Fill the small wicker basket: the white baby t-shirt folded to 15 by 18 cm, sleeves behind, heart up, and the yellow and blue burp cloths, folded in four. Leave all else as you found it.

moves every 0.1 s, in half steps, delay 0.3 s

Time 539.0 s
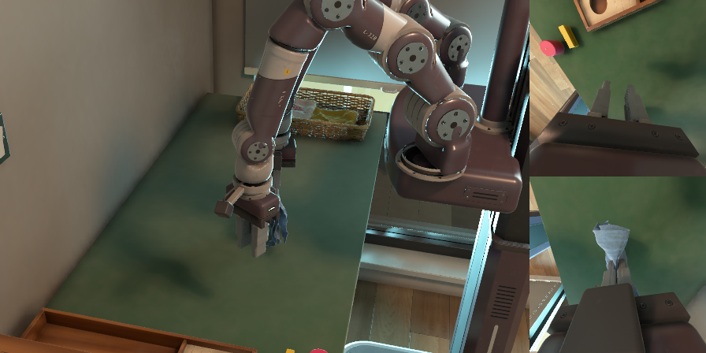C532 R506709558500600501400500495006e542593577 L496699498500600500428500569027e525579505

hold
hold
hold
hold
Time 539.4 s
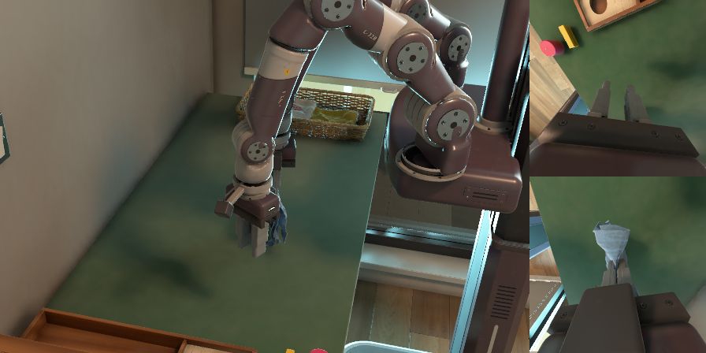C532 R506709558500600501400500495006e542593577 L496699498500600500428500569027e525579505

hold
hold
hold
hold
R505492514500504500500
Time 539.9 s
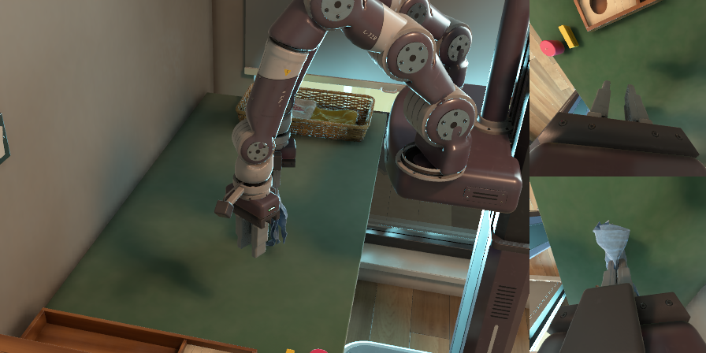C532 R506709558500600501400500495006e542593577 L496699498500600500428500569027e525579505

R510484527500510500500
R512480541499514502500
R515478551499514502500
R514480555500516500500
R514484555501520498500
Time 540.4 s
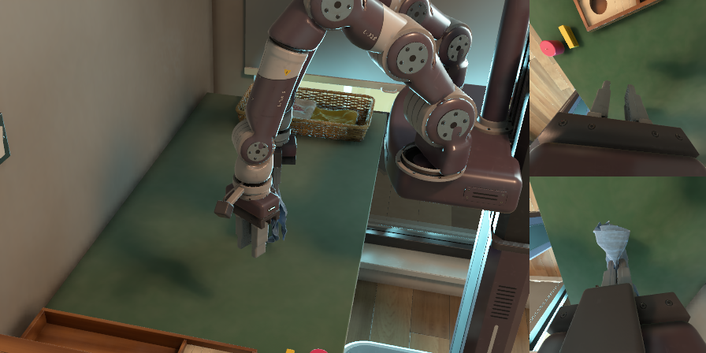C532 R507707561500600500400500499006e542591579 L496699498500600500428500569027e525579505

R514488555501522498500
R515490558500522500500
R515490558500522500500
R515492558500522500500
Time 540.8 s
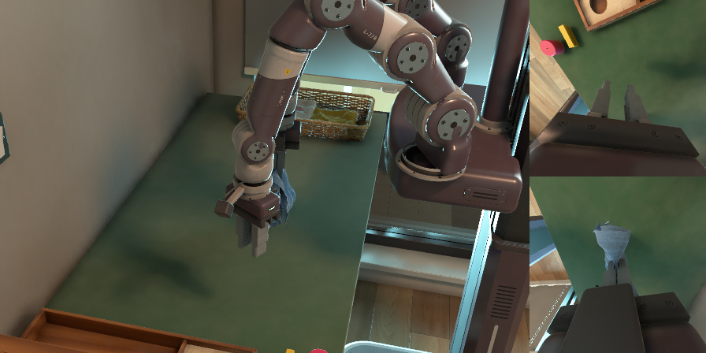C532 R509703572499600500401499511006e543586586 L496699498500600500428500569027e525579505

R515494558502524501500
R515494558502524501500
R516496556501524498500
R516498556501524498500
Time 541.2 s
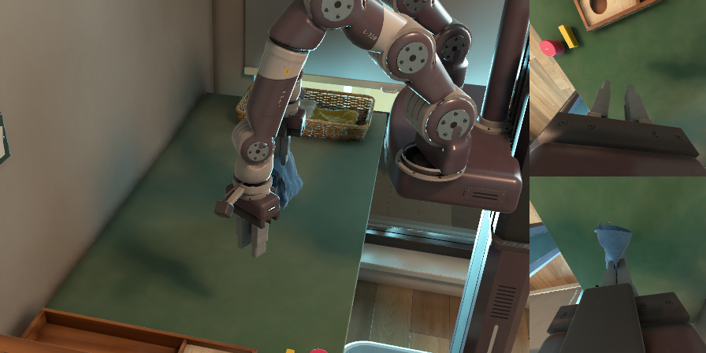C532 R512702584500600500404500527006e544582593 L496699498500600500428500569027e525579505

R516498559500526500500
R518498557500526500500
R516498556500526500500
R518498557500526497500
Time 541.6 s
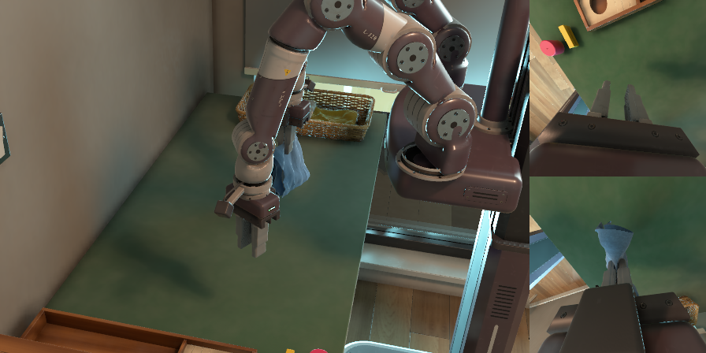C532 R515701596500600500410500544006e545580601 L496699498500600500428500569027e525579505

R519498559500526497500
R519500556500526500500
R519500556500526500500
R519498556500526500500
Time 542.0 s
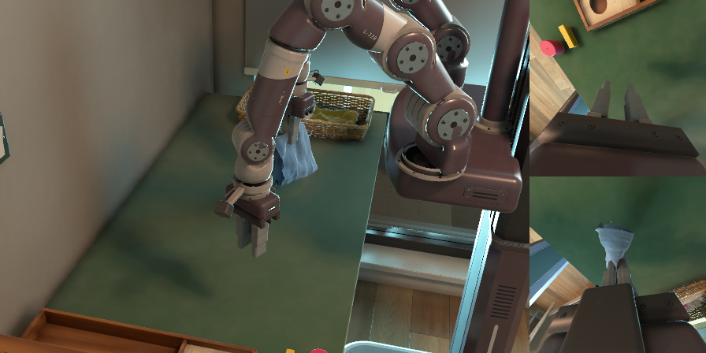C532 R518701608500600499421501561006e545579609 L496699498500600500428500569027e525579505

R522498555500526500500
R522498555500528500500
R521498552501528498500
R521498552501526498500
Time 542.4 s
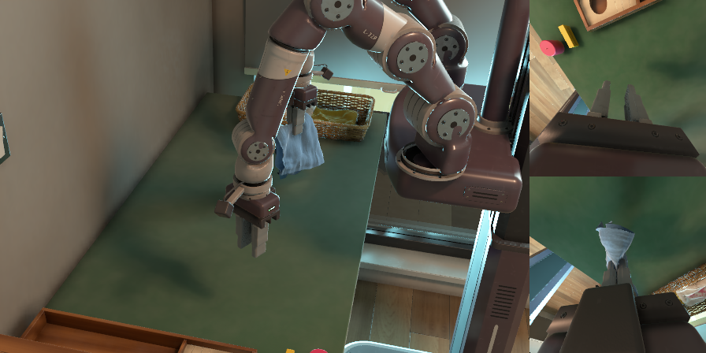C532 R522701620500600498434501575006e547578617 L496699498500600500428500569027e525579505

R524500552500526500500
R524500552500526500500
R526498553500526500500
R527498552500526500500e512498538
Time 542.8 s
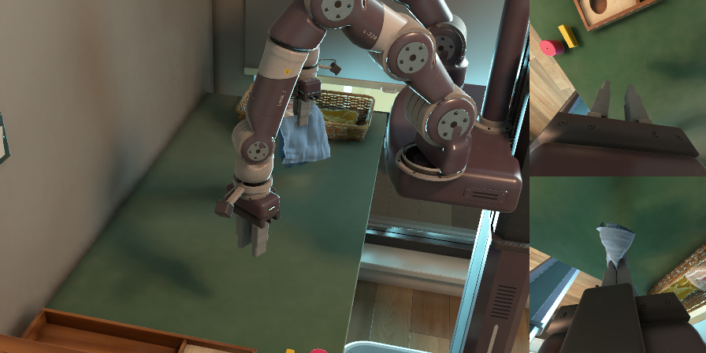C532 R526701631501600498451502587006e549578626 L496699498500600500428500569027e525579505

R528498550498526499500e513498539
R528500550498526499500e513502537
R528500550500526500500e517504535
R528498550500524500500e520504534
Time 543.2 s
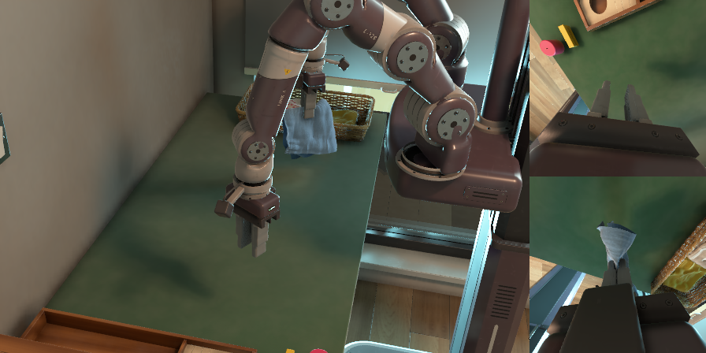C532 R531701642500600497469503595006e552577634 L496699498500600500428500569027e525579504

R531500550500524500500e521504535
R531500550498524499500e521506535
R532502548498524499500e521506535
R535502547498524499500e523506534
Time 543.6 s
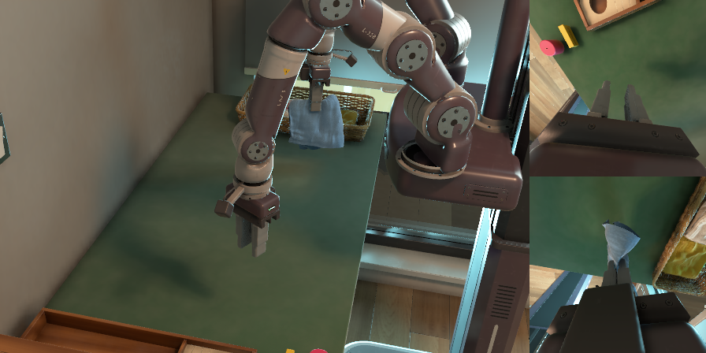C532 R537701653500600496487504599006e556577642 L496699498500600500428500569027e525579504

R535502547500522500500e525506533
R534502545500522500500e525506530
R529500536500518500500e520506524
R521500525500514500500e514504518
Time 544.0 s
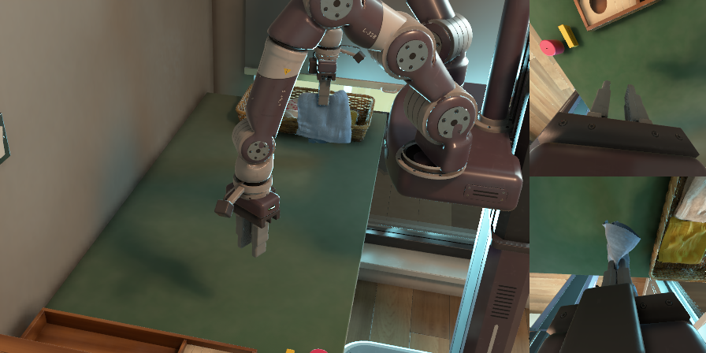C532 R543702664499600494505506600006e561579650 L496699498500600500428500569027e525579504

R512500511e506504509
Re500502503
hold
hold
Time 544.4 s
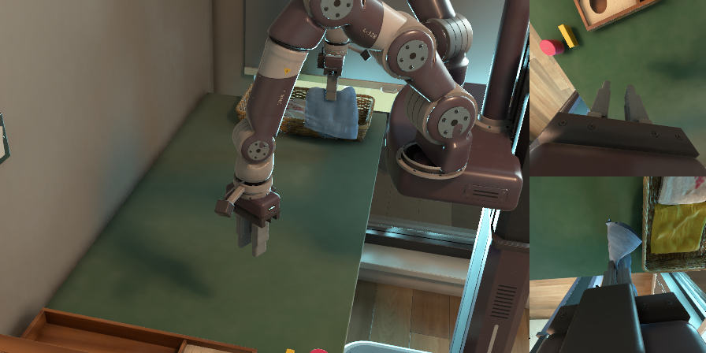C532 R548702671498600494518507598006e566579655 L496699498500600500428500569027e525579504

R503498500
hold
hold
hold
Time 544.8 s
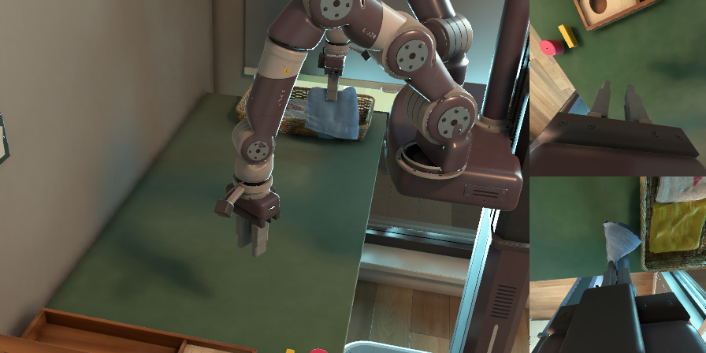C532 R549702672498600494519506598006e566580656 L496699498500600500428500569027e525579504

hold
hold
hold
hold
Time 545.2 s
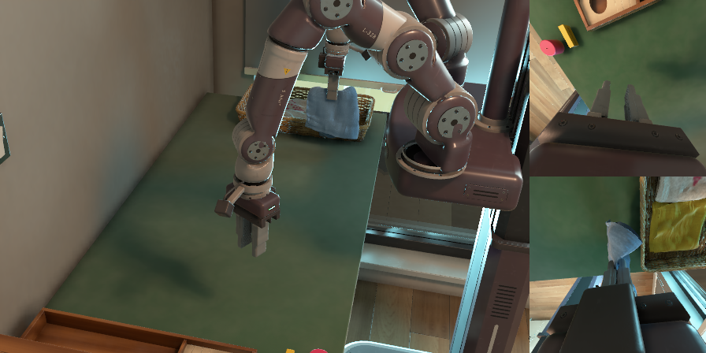C532 R549702672498600494519506598006e566579656 L496699498500600500428500569027e525579504

hold
hold
hold
hold
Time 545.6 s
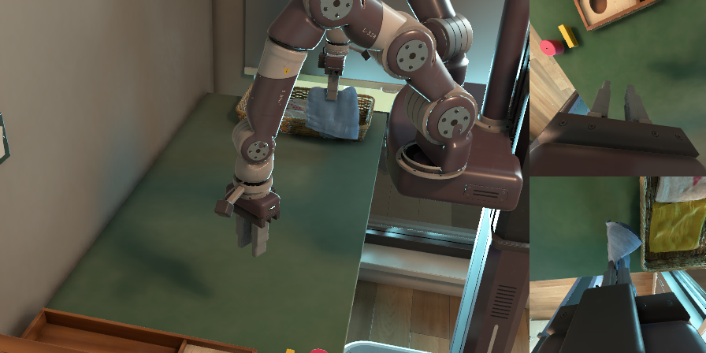C532 R549702672498600494519506598006e566579656 L496699498500600500428500569027e525579504

R502494504
R502488511
R504482518503498500500
R506480522503496500500
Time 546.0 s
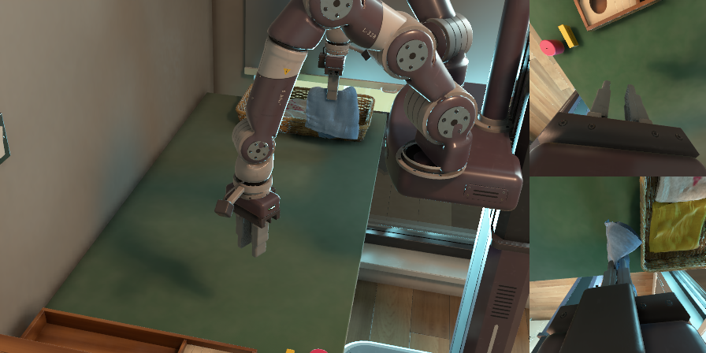C532 R549702672498600494519506598006e566579656 L496699498500600500428500569027e525579504

R505480524503496500500
R504482525503496500500
R506484526503496500500
R506486526503496500500
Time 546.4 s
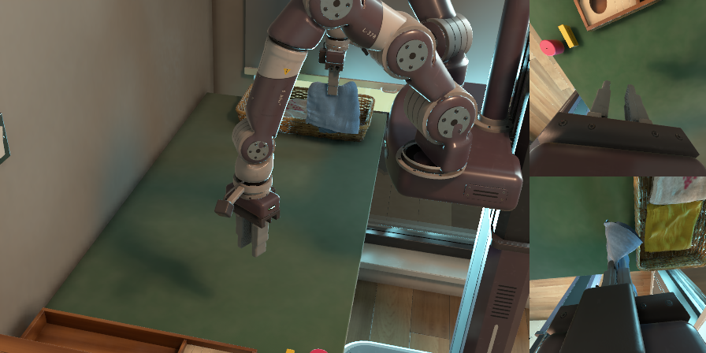C532 R550699676498600495518505598006e568578656 L496699498500600500428500569027e525579504

R506488529504496498500
R506492529504496498500
R506496529503498500500
R507498527502498501500
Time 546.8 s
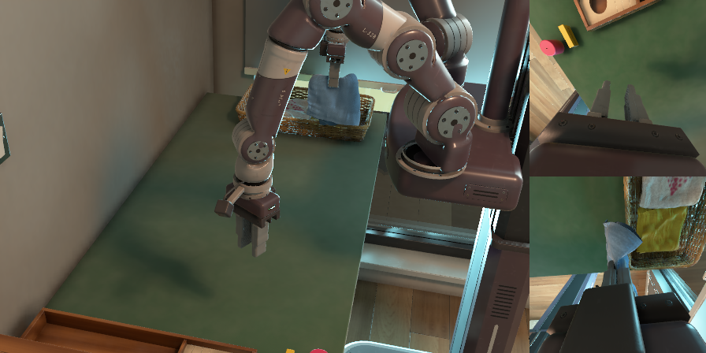C532 R550696681499600497515504599006e570577656 L496699498500600500428500569027e525579504

R506500529503498500500
R506502529503498500500
R506502529503496500500
R507504527
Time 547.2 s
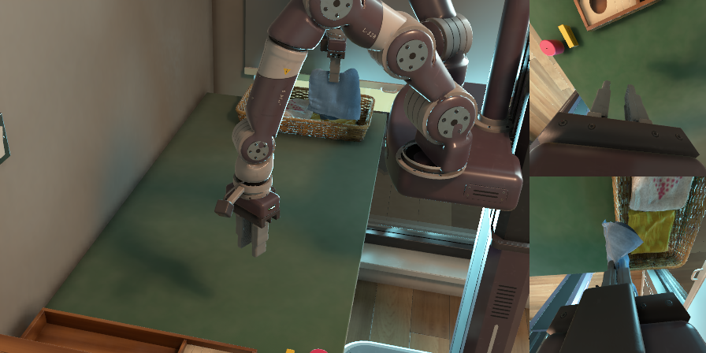C532 R551695688499600498512502599006e571578658 L496699498500600500428500569027e525579504

R507508525502498501500
R506512522502498501500
R505520516
R505524511
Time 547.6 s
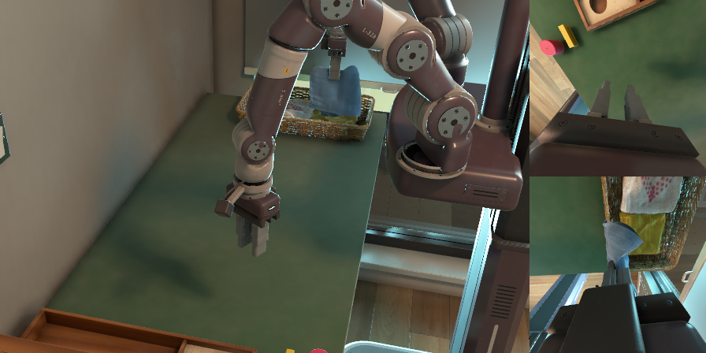C532 R552696694500600500510500599006e572580661 L496699498500600500428500569027e525579504

R504526505
R502528501
R503528500
R502526501
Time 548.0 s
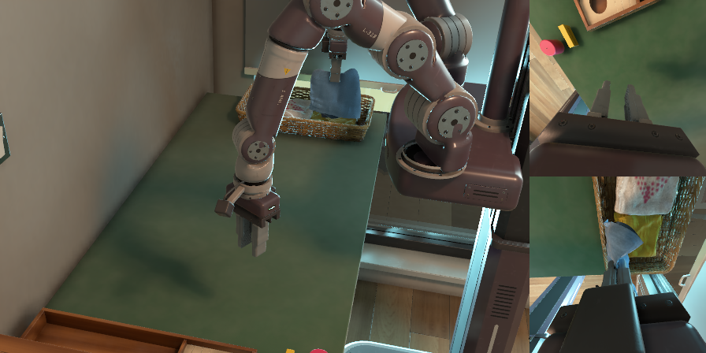C532 R553700698499600500509500600006e572584665 L496699498500600500428500569027e525579504

R503522500
R501514498
R501506498
hold
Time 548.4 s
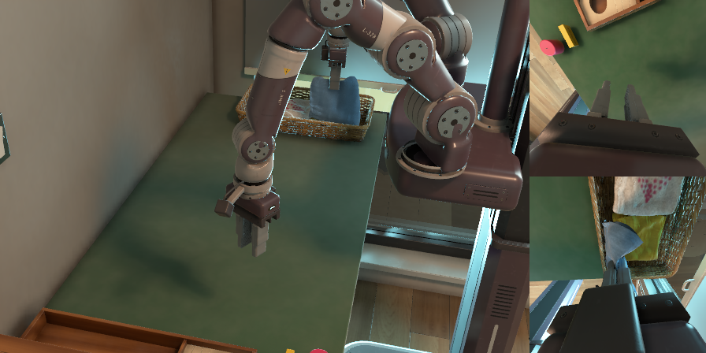C532 R553707699499600500509500600006e571589668 L496699498500600500428500569027e525579504

hold
hold
hold
hold
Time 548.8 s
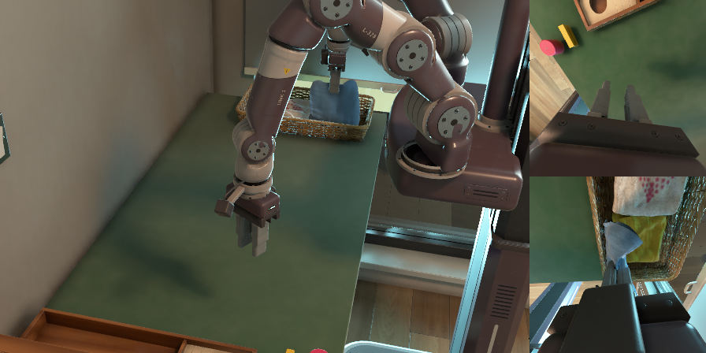C532 R553709699499600500509500600006e570590669 L496699498500600500428500569027e525579504

R501498496
hold
hold
hold
hold
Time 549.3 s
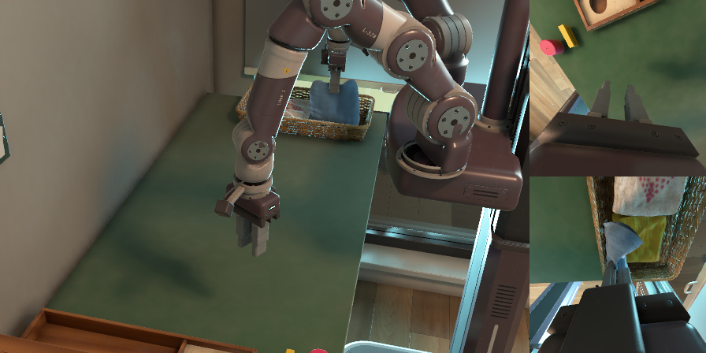C532 R553709699499600500509500600006e570590669 L496699498500600500428500569027e525579504

hold
hold
hold
hold
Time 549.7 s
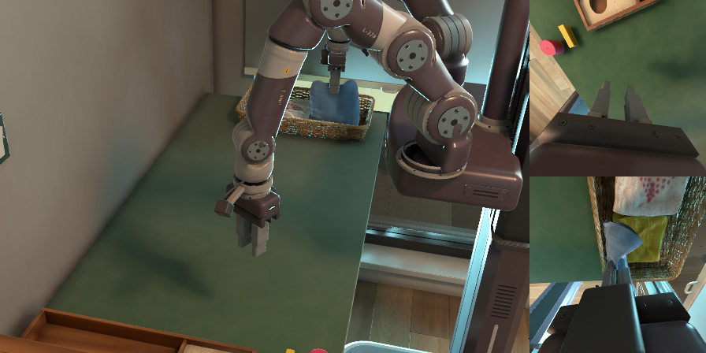C532 R553709698499600500509500600006e570590669 L496699498500600500428500569027e525579504

hold
R502502501
R502508504500502500500
R504514505
R505516506497502500500
R505516506497502500500
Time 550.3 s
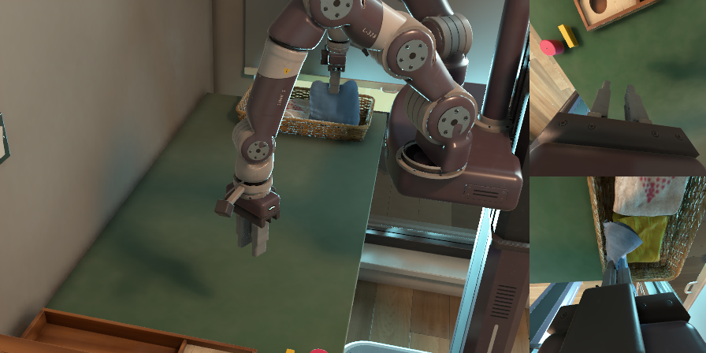C532 R553709698499600500509500600006e570591669 L496699498500600500428500569027e525579504

R504516508497504500500
R503516510
R505514511499502502500
R506514512497504500500
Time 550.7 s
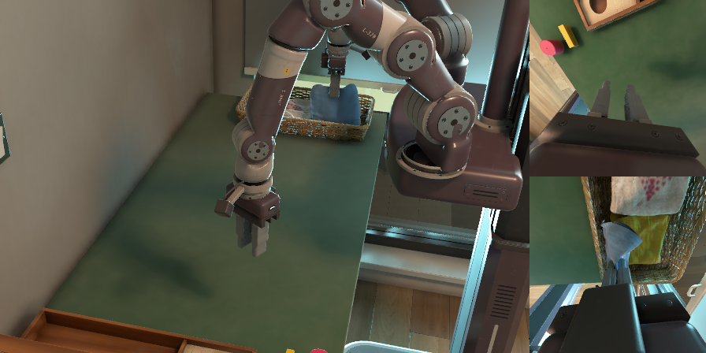C532 R554713700499600499511502599006e570594671 L496699498500600500428500569027e525579504

R506514512497504500500
R506512512499504502500
R505510514499504502500
R505510514497504500500
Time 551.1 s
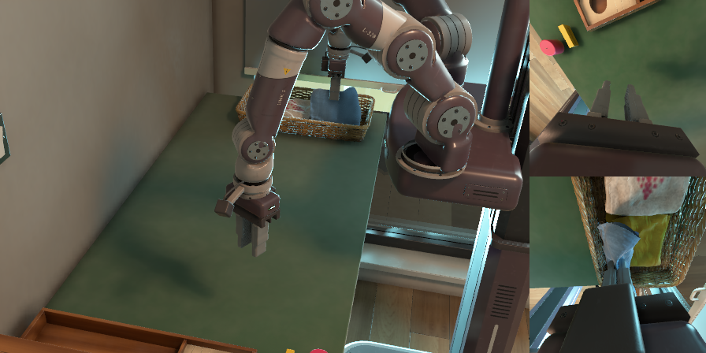C532 R554716702499600497513503599006e570598674 L496699498500600500428500569027e525579504

R507512515
R505510516499502502500
R507510515497504500500
R507510515497504500500
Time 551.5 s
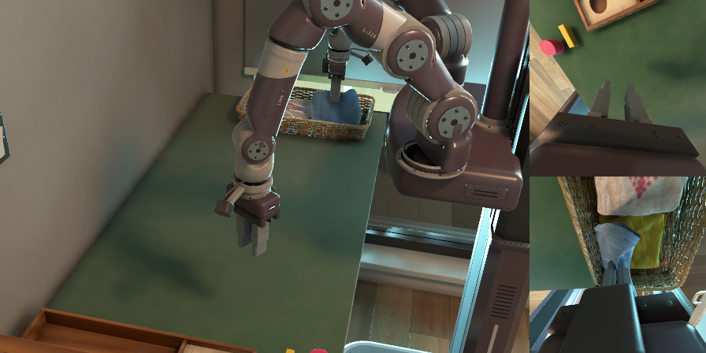C532 R555719705498600495516505599006e571602676 L496699498500600500428500569027e525579504

R508512513497504500500
R505512514
R505512514499504502500
R505512514499504502500
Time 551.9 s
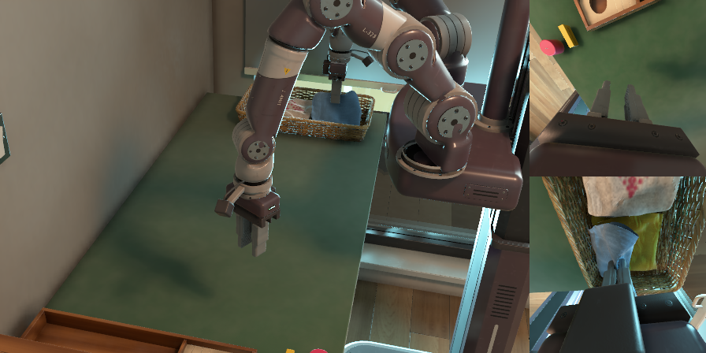C532 R556723709498600492518508598006e573606679 L496699498500600500428500569027e525579504

R506512512
R506512512498504499500
R505512514
R506512512499504502500
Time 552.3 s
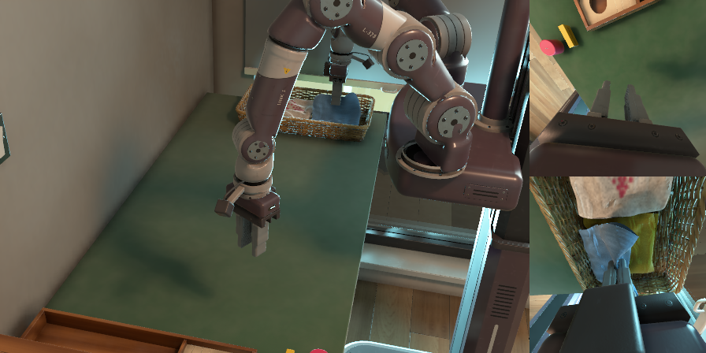C532 R557726712497600491521510597006e574611681 L496699498500600500428500569027e525579504

R506512512499504502500
R506510509
R505506506500502500500
R503502502
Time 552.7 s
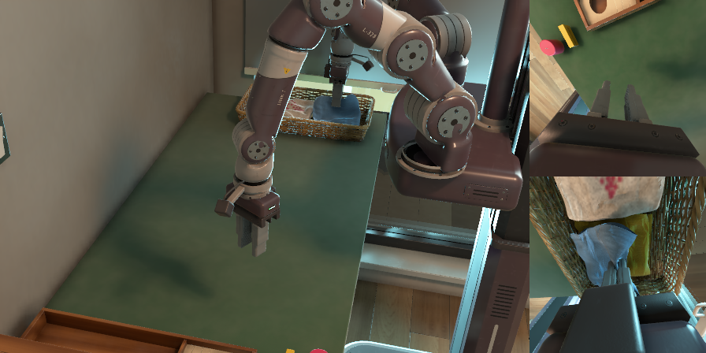C532 R558729715497599489523511597006e575615683 L496699498500600500428500569027e525579504

hold
hold
R502500501499500502500
R502504504
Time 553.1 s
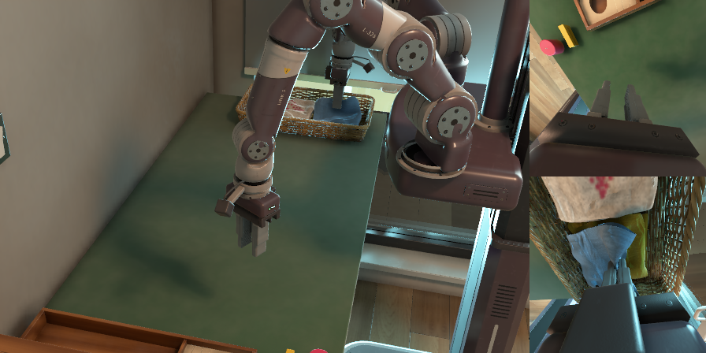C532 R559731717497599489525512596006e575618684 L496699498500600500428500569027e525579504

R503508507499502502500
R503512507
R503510507498502499500
R503506502498502499500
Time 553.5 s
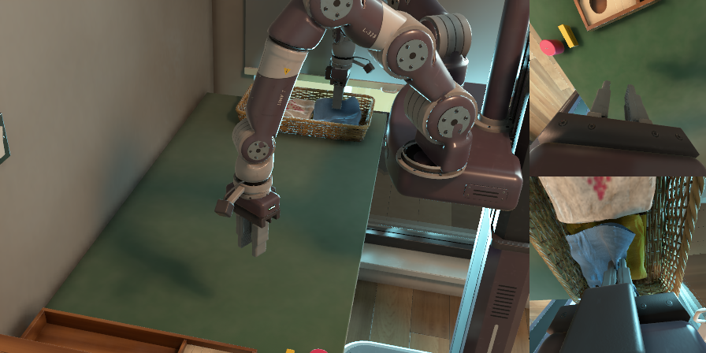C532 R559731718496599488524512596006e576619684 L496699498500600500428500569027e525579504

hold
R501498498
hold
hold
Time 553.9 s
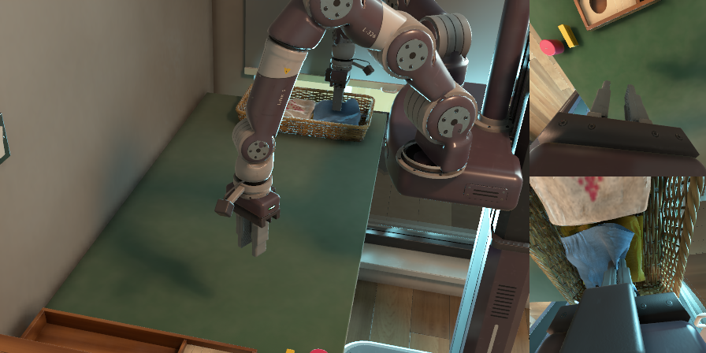C532 R559734719496599487526514596006e576623685 L496699498500600500428500569027e525579504

R502498504500500500512
R504498508500500500526
R505498511
R505496511502500501512
R505494511
R503494510500500500500
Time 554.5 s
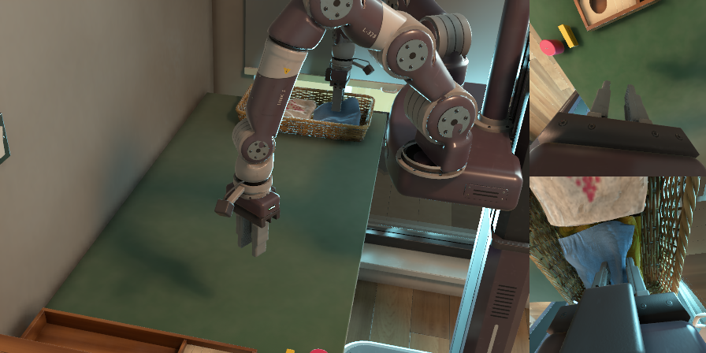C532 R560734721496599487526514596032e577624685 L496699498500600500428500569027e525579504

R504496505
hold
hold
hold
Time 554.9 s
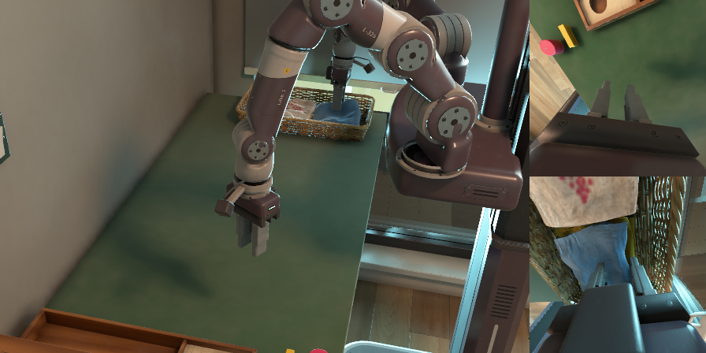C532 R560734723496599487526514596044e577625686 L496699498500600500428500569027e525579504

R501490498
R502482501
R502474501503500500500
R502468501
R503468500503500500500
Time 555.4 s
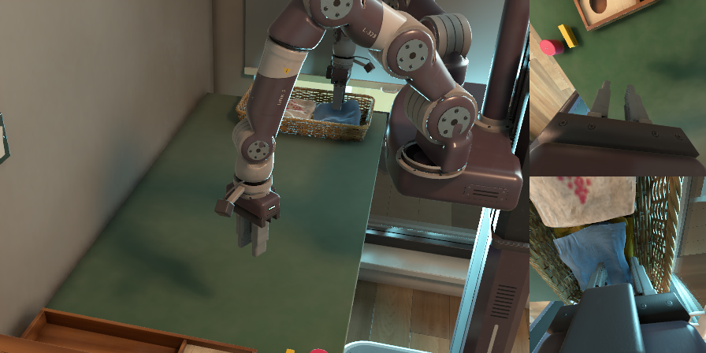C532 R560733723496599487526514596044e577625686 L496699498500600500428500569027e525579504

R503468500503500500500
R502468497503498500500
R500466497503498500500
R500468497
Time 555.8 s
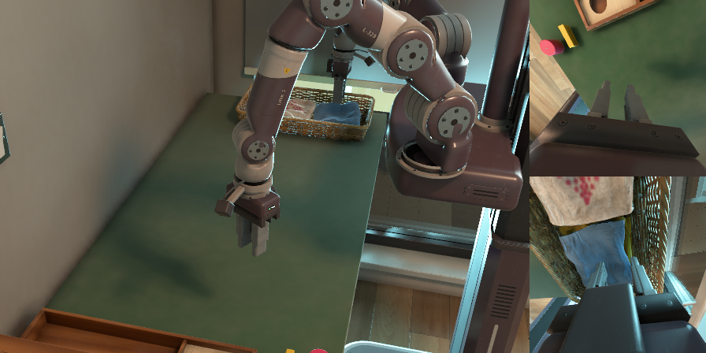C532 R561727724496599489526512596044e578620685 L496699498500600500428500569027e525579504

R501470496503498500500
R502474494
R500480493
R501490496
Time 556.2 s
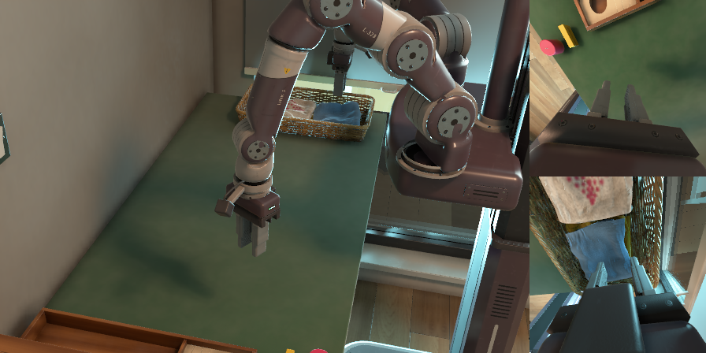C532 R561721724497599491525510596044e578613683 L496699498500600500428500569027e525579504

hold
R501498498
hold
R501496498501502498500
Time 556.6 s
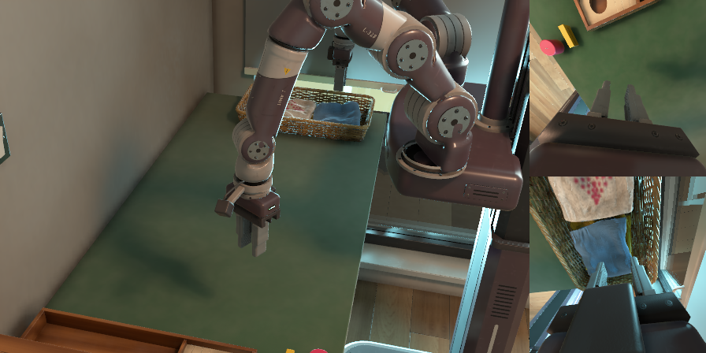C532 R560717723497600492525509597044e578609682 L496699498500600500428500569027e525579504

R497494498501510498500
R489492495502518501503
R482490494502528501500
R479488495500536500503
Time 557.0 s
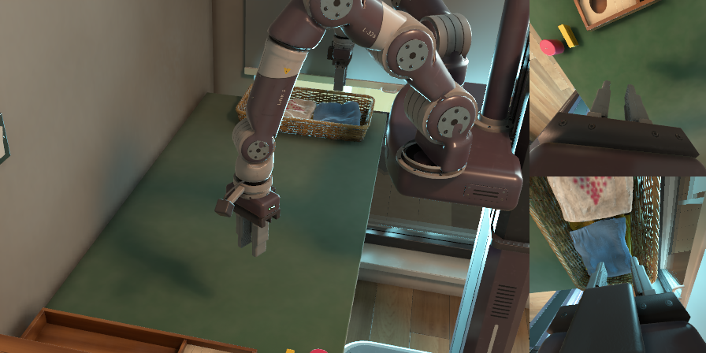C532 R560717723498600492526508596044e578609682 L496699498500600500428500569027e525579504

R478488496500538500500
R476490495503538500500
R475494494503538500500
R475496494503536500504
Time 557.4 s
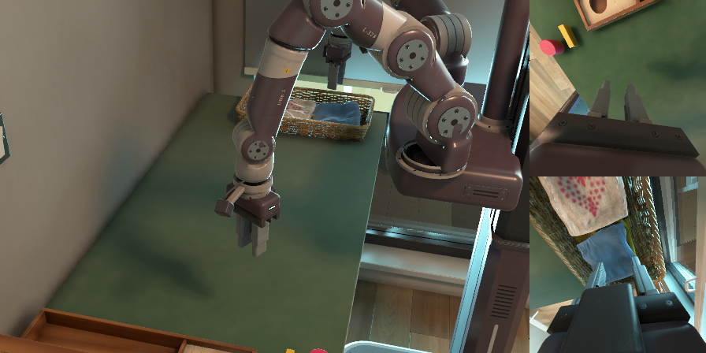C532 R556715723496600493547508588048e576608681 L496699498500600500428500569027e525579504

R473498493504536501500
R472498494504538501500
R472496494503538500500
R472496494503538500505
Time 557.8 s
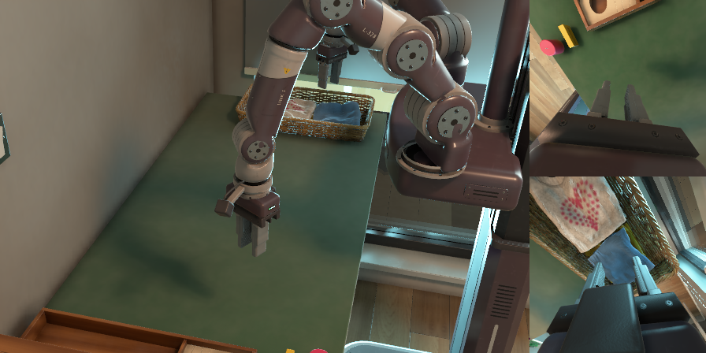C532 R551714722496600497569506572052e573607679 L496699498500600500428500569027e525579504

R472498494504538501500
R471498492504536501500
R474496491504536501500
R476496492503538502503
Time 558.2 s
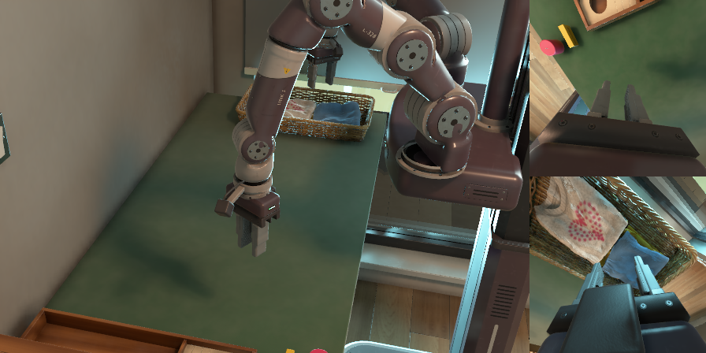C532 R544714721496600501587503550057e569607677 L496699498500600500428500569027e525579504

R478498494502538501500
R479498495500536503500
R480498493501536506500
R480500493501538506500
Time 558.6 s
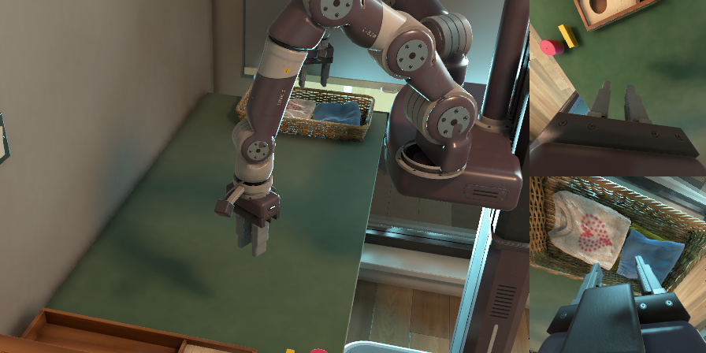C532 R538714720496600504597503523060e565606675 L496699498500600500428500569027e525579504

R480500493499538504500
R480500493499536504500
R482502494501536506500
R483502493501538506500
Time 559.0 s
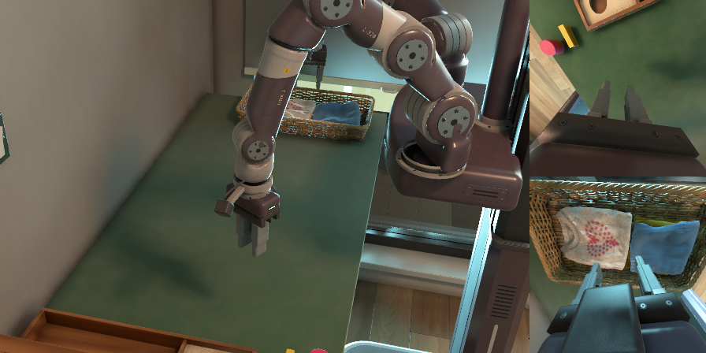C532 R534715719495600506600505496060e563607674 L496699498500600500428500569027e525579504

R483502493501538506500
R485502494501536506500
R485502494500536507500
R487502493500536507500
